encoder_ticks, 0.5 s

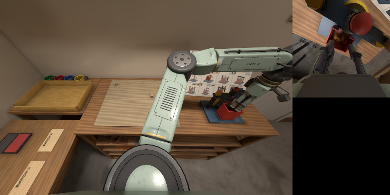R joints 15 108 87 81 -107 -95 -124, 537 -479 936, -1 0 -100, 46 -89 0, 42. Torso joints 609. Base. Head 0 49. Camera 235 0 1336, 66 0 -75, 0 -100 0
2214,3274,3040,2972,826,964,632,42,609,0,0,2048,2049,2601

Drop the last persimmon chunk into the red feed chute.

2245,3355,2981,2937,756,888,600,83,607,0,0,2048,2049,2600
